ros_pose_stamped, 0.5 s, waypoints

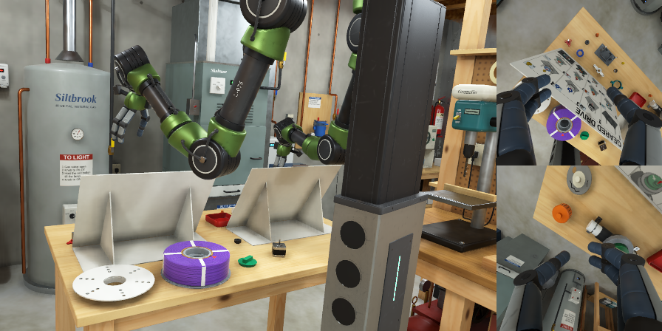R 596 -456 1043, 23 -9 -97, -43 89 -19, 27, tips 0 -22 145, 12 21 146, -12 21 146. L 557 297 1230, 33 5 -94, 39 -91 9, 84, tips 0 51 146, 12 -50 147, -12 -50 147. Base. Camera -555 916 1379, 69 -70 -17, -70 -71 7
right_pose: {position: {x: 0.5962, y: -0.4557, z: 1.0432}, orientation: {x: -0.228, y: 0.965, z: -0.071, w: 0.105}}
right_gripper: {position: 0.0267}
right_thumb: {thumb_x: 0.0000, thumb_y: -0.0225, thumb_z: 0.1454}
right_index: {index_x: 0.0115, index_y: 0.0211, index_z: 0.1463}
right_middle: {middle_x: -0.0115, middle_y: 0.0214, middle_z: 0.1463}
left_pose: {position: {x: 0.5570, y: 0.2975, z: 1.2299}, orientation: {x: 0.963, y: 0.206, z: 0.171, w: 0.010}}
left_gripper: {position: 0.0839}
left_thumb: {thumb_x: 0.0000, thumb_y: 0.0510, thumb_z: 0.1458}
left_index: {index_x: 0.0115, index_y: -0.0501, index_z: 0.1467}
left_middle: {middle_x: -0.0115, middle_y: -0.0500, middle_z: 0.1467}
base: {forward: 0.0000, left: 0.0000, turn_left: 0.000}

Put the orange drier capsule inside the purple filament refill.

right_pose: {position: {x: 0.6087, y: -0.5361, z: 0.9720}, orientation: {x: -0.253, y: 0.968, z: 0.000, w: 0.002}}
right_thumb: {thumb_x: 0.0000, thumb_y: -0.0227, thumb_z: 0.1455}
right_index: {index_x: 0.0115, index_y: 0.0210, index_z: 0.1468}
right_middle: {middle_x: -0.0115, middle_y: 0.0220, middle_z: 0.1462}
left_pose: {position: {x: 0.5572, y: 0.2967, z: 1.2299}, orientation: {x: 0.963, y: 0.206, z: 0.171, w: 0.010}}
left_gripper: {position: 0.0845}
left_thumb: {thumb_x: 0.0000, thumb_y: 0.0520, thumb_z: 0.1461}
left_index: {index_x: 0.0115, index_y: -0.0501, index_z: 0.1468}
left_middle: {middle_x: -0.0115, middle_y: -0.0501, middle_z: 0.1468}
base: {forward: 0.0000, left: 0.0001, turn_left: 0.000}
